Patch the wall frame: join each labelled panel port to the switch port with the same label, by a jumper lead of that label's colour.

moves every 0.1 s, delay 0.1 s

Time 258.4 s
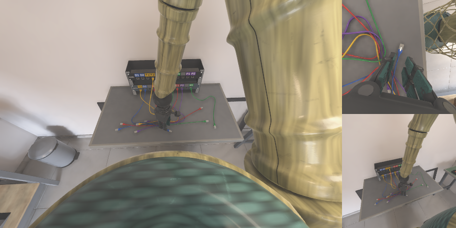C554 R490654340500600500457500410026e514479320 E497554

R500500499e499500500
hold
hold
R502510501497499501493
R504521502495498503500e516520529
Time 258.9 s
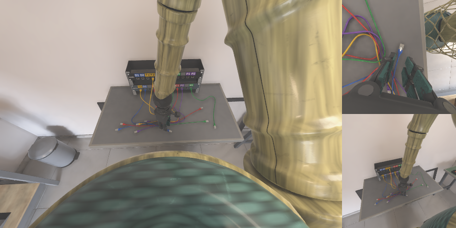C554 R490654340500600500457500410026e515481322 E497554

R504525503495498503500e510523528
R502522502496499502500e501519519
R500512499e497512509
Re498503502
R500502499
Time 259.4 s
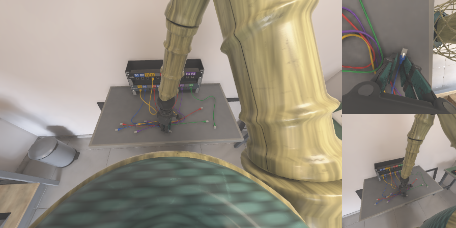C554 R491664341497600493459492409020e517489331 E497554

R500501500500500500480
hold
hold
hold
hold
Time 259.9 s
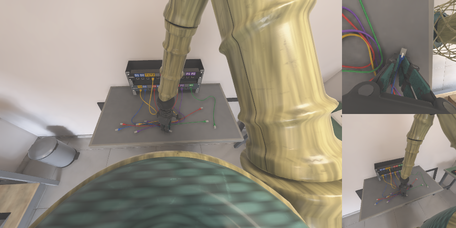C554 R491664341497600493459492409011e516489331 E497554

hold
R500489500
R500475500500499500500
R500458499500498500500e512466471
R500447498500498500500e517459462
R499439499500497500500e528457458
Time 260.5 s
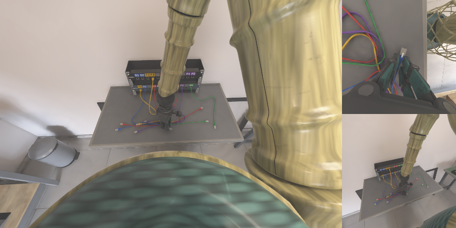C554 R491651340497600493461492408011e522476319 E497554

R499436501499496499500e534460457
R497435506499491499500e533465460
R491441512500484498500e528475470
R480462524500474496500e511494494
R472485535501465494500e500512519
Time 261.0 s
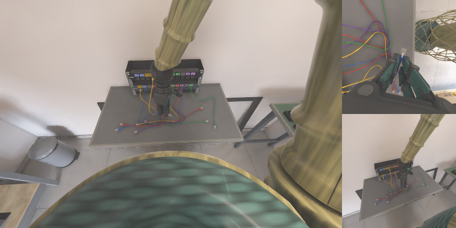C554 R489621343499600493474493404011e535461303 E497554

R467498542501460494500e493521531
R467501542502459495500e488522529
R468501539504459496500e486520525
R468501538505460497500e487519523
R468502540506460497500e488520521
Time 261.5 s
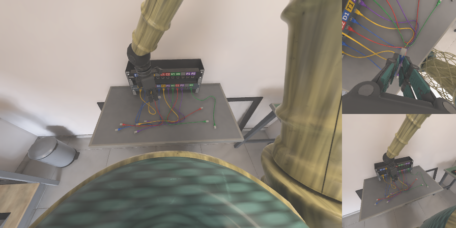C554 R473617362512599500543495410011e532470315 E497554

R467502541506460498500e492520521
R468502541506460499500e495520521
R470502539506461499500e498521522
R477508536506467500500e501522523
R484514533504475500500e502522522
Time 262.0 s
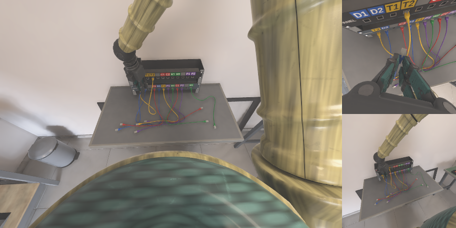C554 R455618384510598517592498461011e528481328 E497554

R492515527503484501500e502519518
R497513520502491501500e502514513
R500507514e501509508
R500504509501499500500e500506505
R499501507
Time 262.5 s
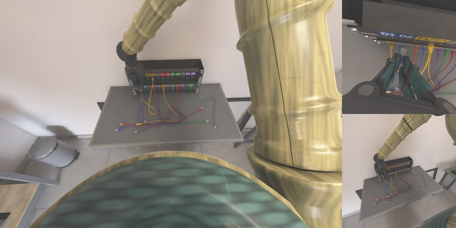C554 R451624397503597523599500488011e529491337 E497554

R499500505
R500500503
R500500502
hold
hold
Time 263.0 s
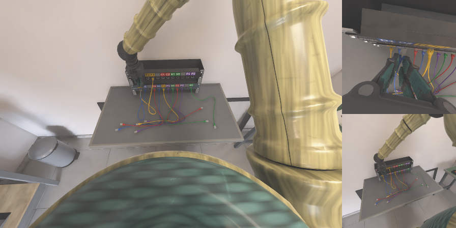C554 R451625399503597524599499488011e529492338 E497554

hold
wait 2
R500501501500499500500
R500502502
R500501502
R500500502
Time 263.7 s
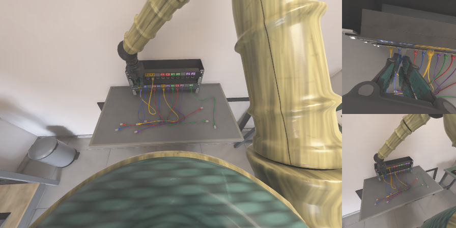C554 R451625400503597524599499489011e529492338 E497554

R500500503
R500500503
R500500503
R500499503
R500500500
